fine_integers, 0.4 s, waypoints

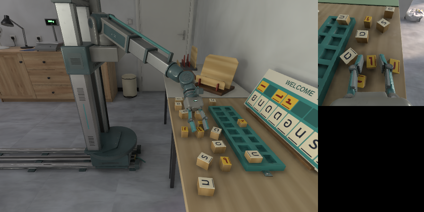R 561 -652 39, 15 -78 -61, -98 -18 0, 42. Base. Camera 372 -1203 421, 3 89 -46, 100 -3 1
56074,-65190,3914,18513,-15362,9070,4205,0,0,0

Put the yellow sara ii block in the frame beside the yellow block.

56074,-65190,3514,18521,-15376,9059,56,-38,1,0
